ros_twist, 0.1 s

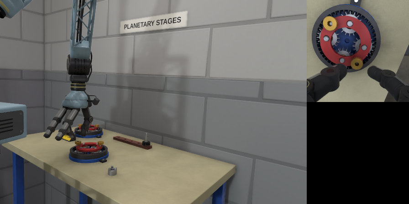R 539 9 102, -1 -1 -100, -99 15 1, 34, tips 0 -31 176, 30 123 159, 0 27 178, -30 123 159. Base. Camera -239 -569 348, 94 31 -11, 32 -95 5

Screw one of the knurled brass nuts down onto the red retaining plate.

twist: {linear: {x: -0.002, y: -0.002, z: -0.004}, angular: {x: -0.01, y: 0.03, z: 0.39}}
gripper: {position: 0.035}
thumb: {thumb_x: 0.000, thumb_y: 0.000, thumb_z: 0.000}
index: {index_x: 0.000, index_y: 0.000, index_z: 0.000}
middle: {middle_x: 0.000, middle_y: 0.000, middle_z: 0.000}
ring: {ring_x: 0.000, ring_y: -0.010, ring_z: 0.002}
cmd_vel: {linear: {x: 0.000, y: 0.000}, angular: {z: 0.00}}
